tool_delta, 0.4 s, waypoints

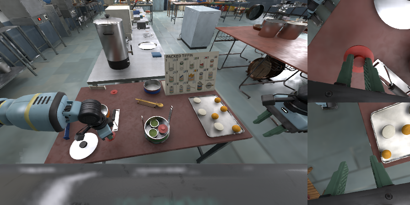R 400 343 179, 0 100 0, -4 0 100, 42. L -232 514 226, 0 100 1, -61 -1 80, 20. Base. Head 0 49. Camera 588, 0 75 66, 100 0 0

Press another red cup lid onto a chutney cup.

R500500500 L432452383501500497480 E500499
